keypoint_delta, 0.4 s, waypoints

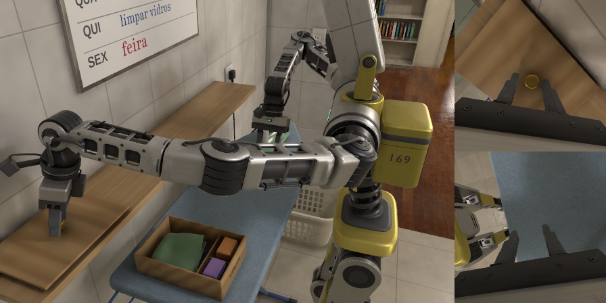R 116 603 1036, -12 95 -28, -92 0 39, 44. L -352 495 586, -26 97 -4, -14 0 99, 43. Base. Camera 1653, -1 50 87, 100 2 0

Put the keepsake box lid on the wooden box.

R526500561502501506502501506 L498506499501500496500500505
